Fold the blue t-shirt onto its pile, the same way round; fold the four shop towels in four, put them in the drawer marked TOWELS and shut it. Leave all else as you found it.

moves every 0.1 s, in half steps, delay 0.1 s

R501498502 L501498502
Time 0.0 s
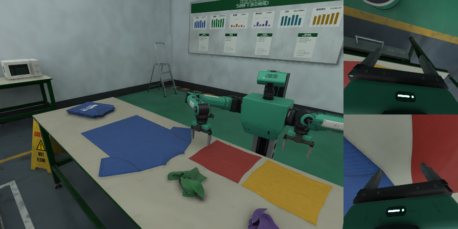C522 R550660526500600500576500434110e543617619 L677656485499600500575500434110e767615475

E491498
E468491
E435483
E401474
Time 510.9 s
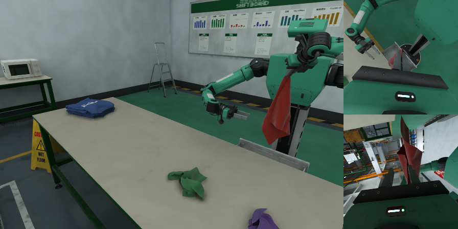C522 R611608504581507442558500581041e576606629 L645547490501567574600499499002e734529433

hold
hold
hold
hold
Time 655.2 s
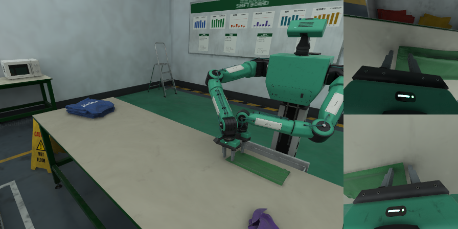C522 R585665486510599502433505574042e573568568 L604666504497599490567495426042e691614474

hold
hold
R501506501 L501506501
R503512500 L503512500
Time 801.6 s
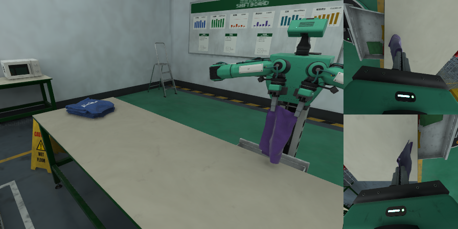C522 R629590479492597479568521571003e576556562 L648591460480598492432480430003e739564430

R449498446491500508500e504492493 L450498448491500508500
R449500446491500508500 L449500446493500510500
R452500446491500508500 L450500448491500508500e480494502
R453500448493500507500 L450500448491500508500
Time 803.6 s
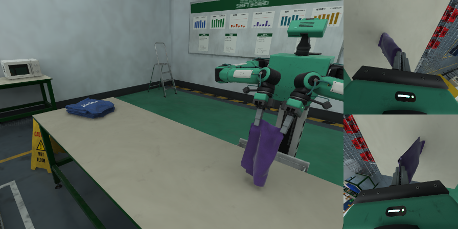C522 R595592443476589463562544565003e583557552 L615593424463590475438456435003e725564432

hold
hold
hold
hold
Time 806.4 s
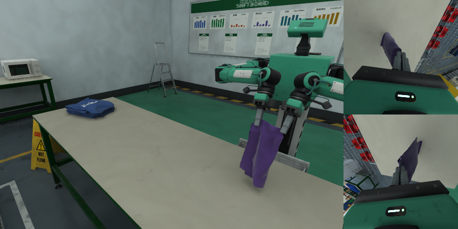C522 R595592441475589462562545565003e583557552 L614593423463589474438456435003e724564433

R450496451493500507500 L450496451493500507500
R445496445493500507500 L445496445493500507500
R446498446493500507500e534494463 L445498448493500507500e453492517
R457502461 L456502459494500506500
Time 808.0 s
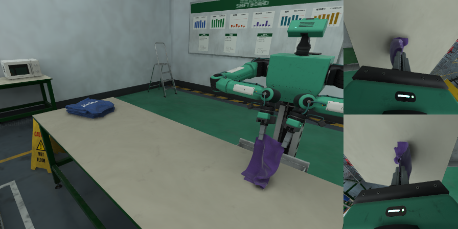C522 R617627466486595472566530569003e578575562 L636627447473595484434470431003e739579432

R552578561510500490500 L552578561512500489500
R551578559510500490500 L551578559510500490500
R548578556510500490500e505542514 L548576554510500490500
R547576552512500489500 L547574552510500490500
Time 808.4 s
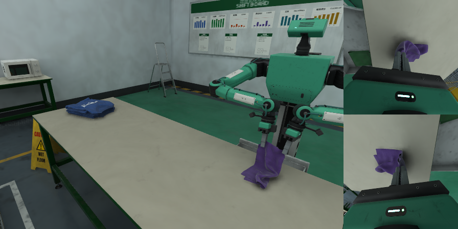C522 R626642477491597478568522570003e579585566 L645642458479597491433478429003e744588434

R543572548512500489500 L541570549512502489500
R538568546510500490500 L538568546512500489500e507526510
R533560540510500490500 L533558540510500490500
R529552536510500490500 L529550536510500490500
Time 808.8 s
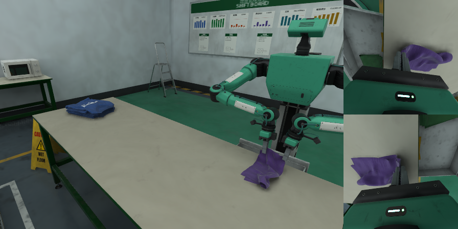C522 R635658487499599487569510572003e581594569 L654658468487599499431490428003e747594436

R525542529509500492500 L525542529509500492500
R519532523507500493500 L518532522507500493500
R514524517507500493500 L514524517507500493500
R510516513507500493500 L510514513507500493500
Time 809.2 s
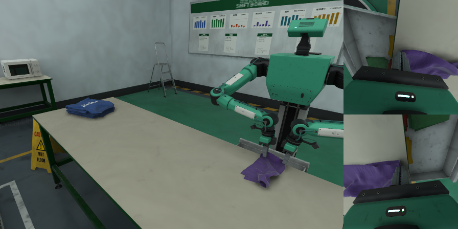C522 R639665491504600493569502572003e582598570 L658665473492600505431498428003e748597438

L506506506
L503502503
hold
hold
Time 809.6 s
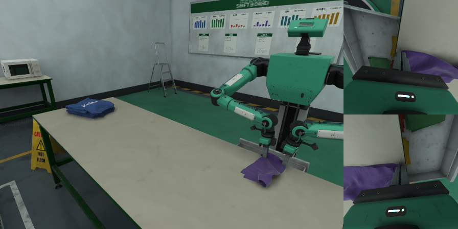C522 R639665491506600494569500572003e582599570 L658666473493600506431500428003e748598438

hold
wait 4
R504502507500500500510
R507500510500500500511
R506496506 L501500501
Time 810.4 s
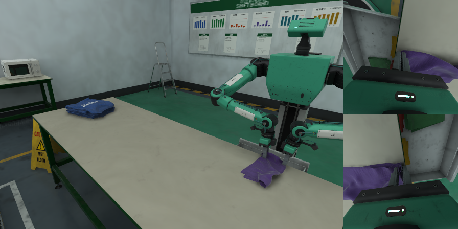C522 R640665492506600494569500572014e582599570 L658666473493600507431500428003e748598438

R504492504
R503490503
R500488503
R499488501
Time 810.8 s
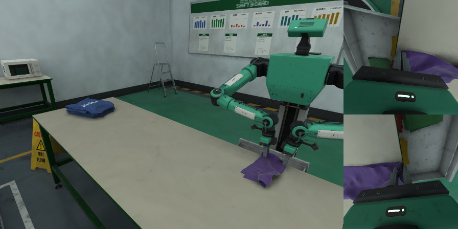C522 R640664493506600494569500572014e582599570 L658666473493600506431500428003e748598438

R500488503
hold
hold
R500498500
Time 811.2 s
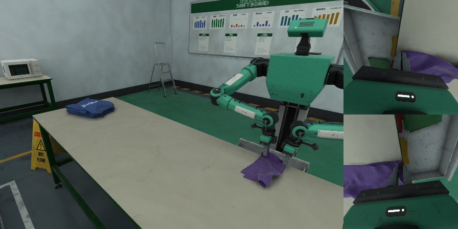C522 R640663493506600494569500572014e582598570 L658666473493600506431500428003e748598438

hold
hold
hold
R501498504500500500505
R503498506500500500509
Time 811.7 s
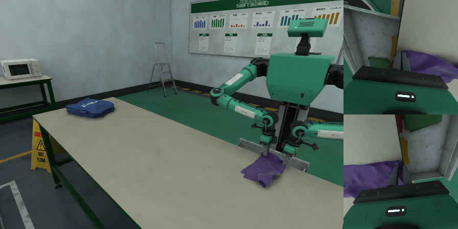C522 R640662493506600494569500572023e582598570 L658666473493600506431500428003e748598438

R504498504
R504498504499500499504
R506498506
R503498506500500500500
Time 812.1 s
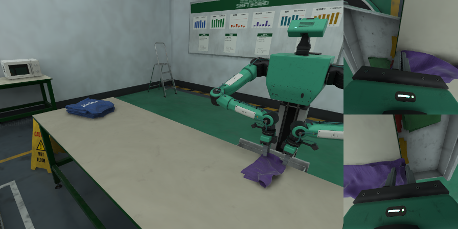C522 R641662494506600494569500572027e582598571 L658666473493600506431500428003e748598438

R501498504
hold
hold
R501502501500500500497
R500506500
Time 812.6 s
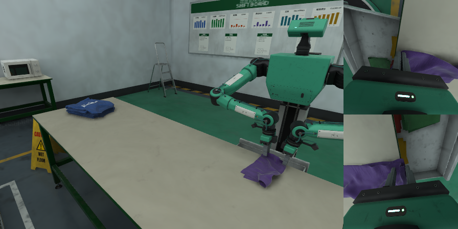C522 R641663494506600494569500572024e582598571 L658666473493600506431500428003e748598438

R499506501500500500497
R497504500500500500493
R497504500
R497504497500500500493
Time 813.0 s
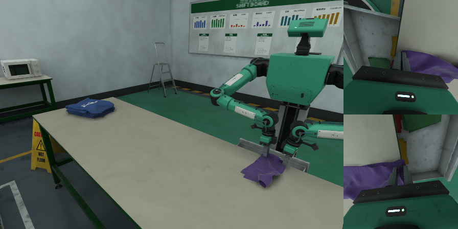C522 R641664493506600494569500572010e582599571 L658666473493600506431500428003e748598438

R497502497
R494500497500500500490
R494500497
R494498497
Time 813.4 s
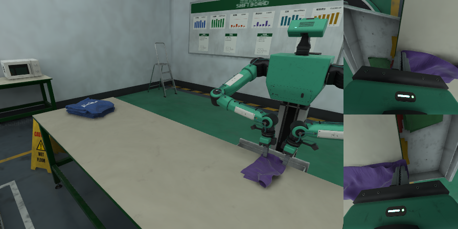C522 R639665492506600494569500572002e582599570 L658666473493600506431500428003e748598438

R499498499
R500498500
hold
hold
R496500498503500500500
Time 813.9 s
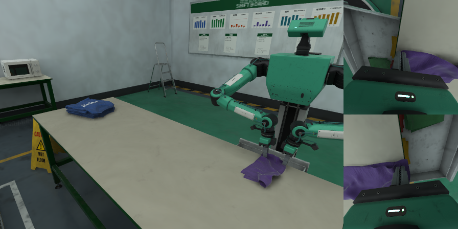C522 R639665492506600494569500572002e582599570 L658666473493600506431500428003e748598438

R490500493507500499500
R489502488507500499500
R490502490507500499500
R494500497504500499500
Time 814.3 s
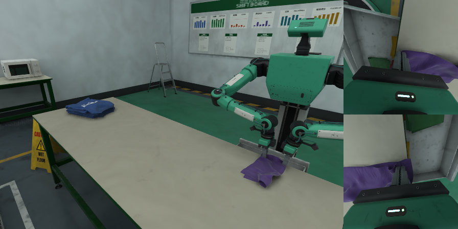C522 R637665489507600500569495572002e584599568 L658666473493600507431500428003e748598438

R497498500
hold
hold
R500504503
R500508503
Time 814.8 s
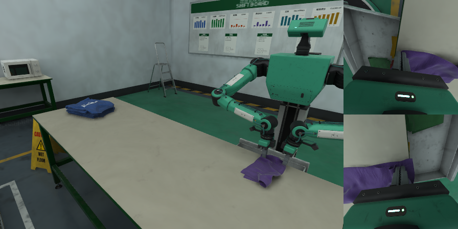C522 R637665489507600500569495572002e584599568 L658666473493600506431500428003e748598438

R500506503
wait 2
R501504501
R501506501
hold
R500506503
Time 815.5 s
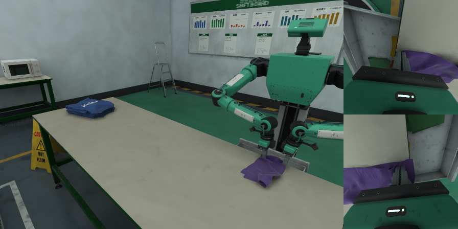C522 R637666489507600500569495572002e584599567 L659666473493600506431500428003e748598438

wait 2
R503506506500500500510e500498497
R505506509500500500515
R507506510
R505506509500500500507
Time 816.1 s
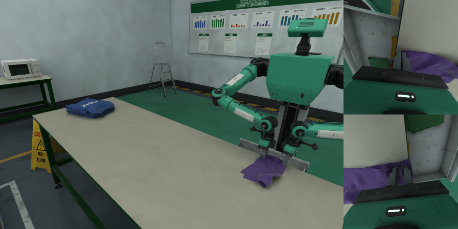C522 R638666490507600500569496572018e583598567 L658666473493600506431500428003e748598438

R507506510
R507506510500500500507
R508506512
R507508510500500500507
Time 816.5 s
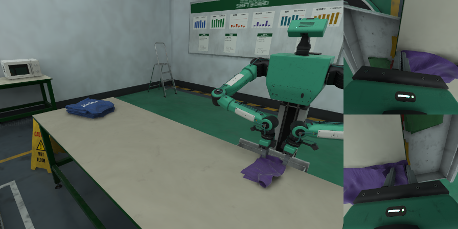C522 R639666491506600499569497572032e583598568 L658666473493600506431500428003e748598438

R508506512
R507506510500500500507
R507506510
R507506510500500500500
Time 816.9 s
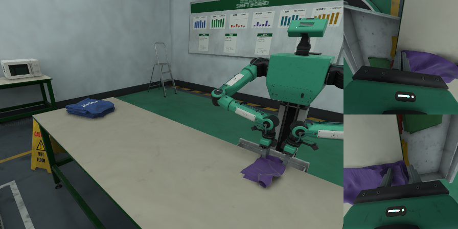C522 R640666492505600498569498572046e583599568 L658666473493600506431500428003e748598438

hold
hold
hold
R500506506496500504500
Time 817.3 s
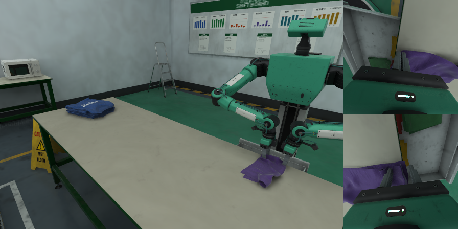C522 R641666493504600497569499572046e583599568 L658666473493600506431500428003e748598438

R500508506490500510497
R501508504488500511497
R500506503490500510495
R499506501494500506500
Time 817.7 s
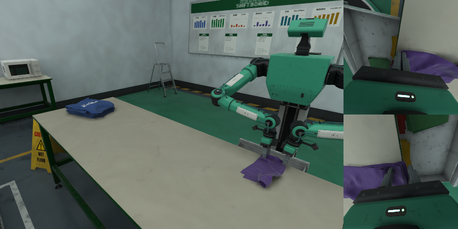C522 R640667493497599489569510572039e583599569 L658666473493600506431500428003e748598438

R497504500499500501495
R496504498503500497500
R497502500507500493497
R497502500507502493500
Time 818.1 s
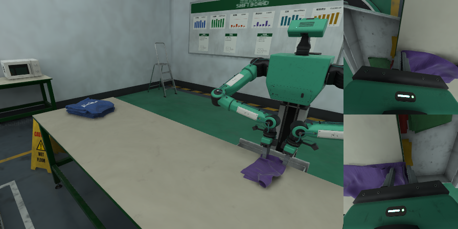C522 R640667492499600491569507572031e583599569 L658666473493600506431500428003e748598438

R497504500506500494493
R494504500503500497500
R494504500501500499495
R496504498
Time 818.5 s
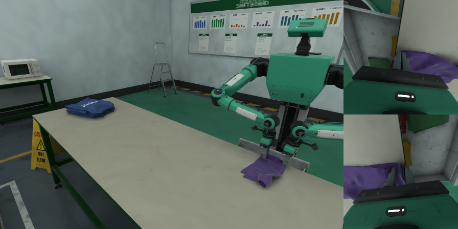C522 R639666491500600493569505572019e583599569 L659666473493600506431500428003e748598438

R496504498500500500494
R494504497
R493504498500500500496
R494504497501500499500
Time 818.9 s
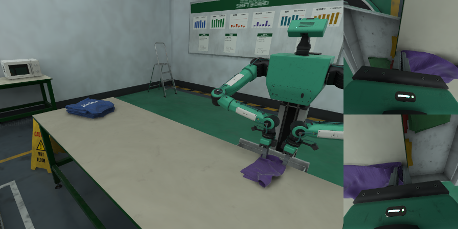C522 R638666490500600493569505572008e583598568 L659666473493600506431500428003e748598438

R494504497503502497495
R494504497
R494504500
hold
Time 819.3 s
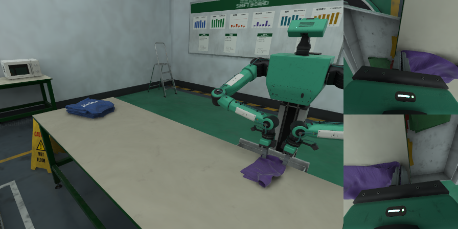C522 R637666489501600494569504572003e583598568 L658666473493600506431500428003e748598438

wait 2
R499504501
R500498503 L499494501
R501488504499500499500 L497486500497500500500
R506472506496500496500 L497472500494500503500
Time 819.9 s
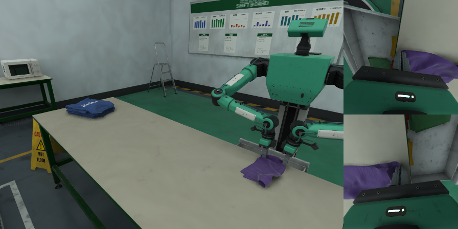C522 R637666490502600494569504572003e583598568 L658665473493600506431499428003e747598438

R510456510494500497500 L499458501496500504500
R512450513e487476501 L501448504496502504500
R514448512497500500500 L506446506497500503500
R512448510499498501500 L508446509497500503500
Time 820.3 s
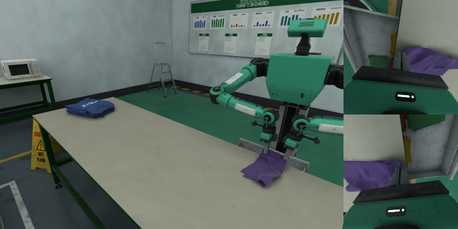C522 R640654492503599490569505572003e580594569 L659653473490599502431495428003e748594436

R510450510497498503500 L511446509
R510450510 L511448512499500501500
R511450512499502501500 L511446512499500501500
R511450512 L511446512
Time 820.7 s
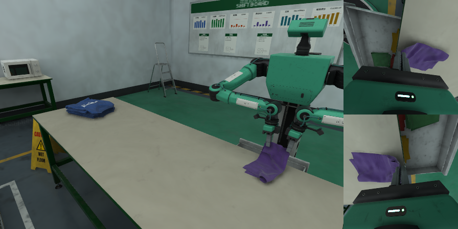C522 R642644494501599489569507572003e579590569 L661642475488599501431492428003e750590434

R510448510499500501500 L511448512
R510448510 L511448512499500501500e497474491
R511450512 L512448510
R511448512 L511448512
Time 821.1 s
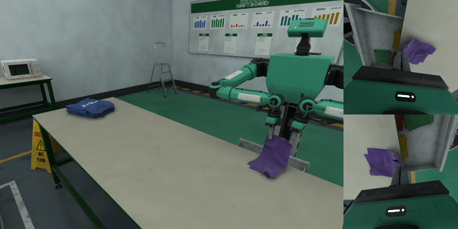C522 R644633496501599488569508572003e578585567 L663631477487599500431491428003e750584432

R512448513 L511448512
R511448512 L511448512
R511446512e496466490 L512446513
R512446513e497470491 L512446513
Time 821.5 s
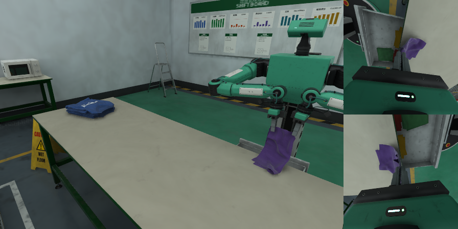C522 R646622498500599488569508572003e577579565 L665620479487599500431491428003e750580431

R514446515e499472490 L514448515500500497500
R515450516501500499500 L515450516
R517450517503500497500 L516450520503500497500
R522454523504500496500 L521454525504502496500
